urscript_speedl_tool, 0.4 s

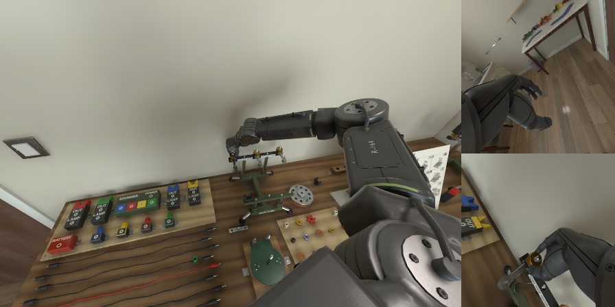R 10 519 545, 2 100 -1, -57 2 82, 12, tips 10 22 104, 14 56 105, 5 37 57, -8 33 51, -17 33 46. L -800 433 -71, 0 100 -1, 82 0 57, 44, tips 12 -11 105, 20 -67 105, 6 -68 105, -8 -34 55, -18 -33 50. Base. Head -30 43. Camera 1542, 0 68 73, 100 0 0

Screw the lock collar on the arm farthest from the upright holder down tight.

speedl(in_tool([-0.001, 0.000, -0.003, 0.00, 0.01, 1.88]), a=5) # right
rq_move(255) # right
set_thumb([0.003, 0.001, 0.000]) # right
set_index([0.000, 0.000, 0.000]) # right
set_middle([0.000, 0.000, -0.007]) # right
set_ring([0.000, 0.002, -0.006]) # right
set_little([-0.002, 0.000, -0.005]) # right
speedl(in_tool([0.000, 0.001, 0.000, 0.00, 0.00, 0.00]), a=5) # left
rq_move(115) # left
set_thumb([0.000, 0.000, 0.000]) # left
set_index([0.000, 0.000, 0.000]) # left
set_middle([0.000, 0.000, 0.000]) # left
set_ring([0.000, 0.000, 0.000]) # left
set_little([0.000, 0.000, 0.000]) # left
set_base([0.000, 0.000, 0.000])
set_head([0.00, 0.00])
